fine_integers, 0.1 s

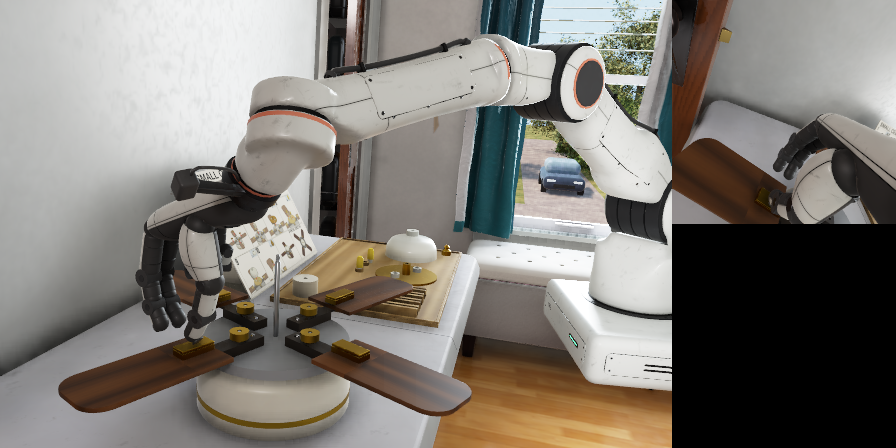R 738 396 146, 7 -3 -100, 82 -57 8, 26, tips 20 44 175, 33 91 178, 9 91 178, -14 57 93, -30 55 84. Base. Camera 498 1046 432, 9 -97 -23, -99 -10 5
73822,39638,14601,27294,14231,724,2597,1990,4390,17543,3342,9142,17791,864,9093,17802,-1364,5678,9336,-3046,5535,8422,0,0,0

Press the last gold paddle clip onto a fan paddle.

73737,39368,12632,27193,14103,560,2946,2202,4051,17688,3350,9099,17830,862,9113,17810,-1374,5709,9320,-2999,5541,8440,5,0,-4
